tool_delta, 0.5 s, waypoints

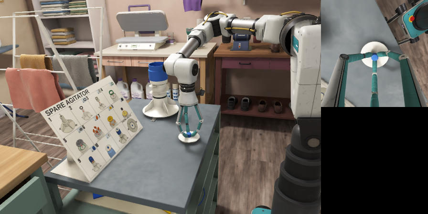R 87 559 952, 0 100 -1, 11 -1 -99, 17, tips 0 -14 199, 13 8 199, -13 8 199. Base. Camera 586, -3 41 91, 100 7 0

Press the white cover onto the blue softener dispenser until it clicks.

R472400340500500500485t500508498i490495496m511493496 B500500500
